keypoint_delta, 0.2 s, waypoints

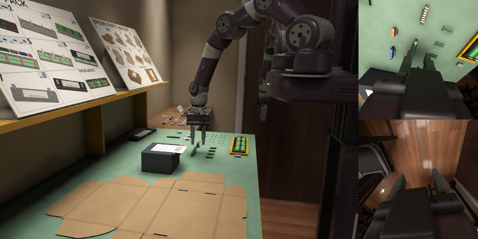R 501 330 1624, 0 100 1, 22 -1 98, 72. L 81 332 1121, 1 100 0, 99 -1 -11, 33. Base. Camera 384, 0 21 98, 100 -1 0

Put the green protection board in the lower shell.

R500500501500500499500501499 L483509493498499490501499504 B500500500
